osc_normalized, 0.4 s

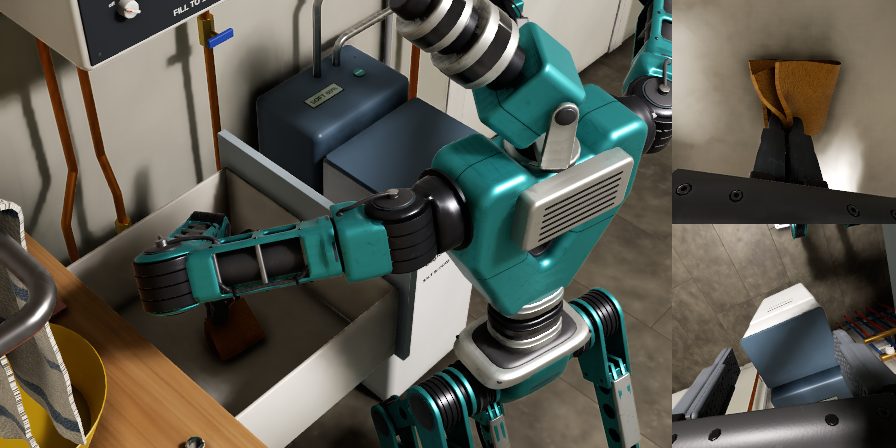R 380 -195 1018, 0 0 -100, 0 100 0, 94. L 379 356 698, 1 0 -100, -100 -1 -1, 8. Camera -669 788 2041, 59 -38 -71, -54 -84 0

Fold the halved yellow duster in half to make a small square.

[0.000, 0.000, 0.000, 0.000, 0.000, 0.000, -1.00, -0.155, -0.005, 0.145, -0.002, 0.006, 0.000, 0.83]
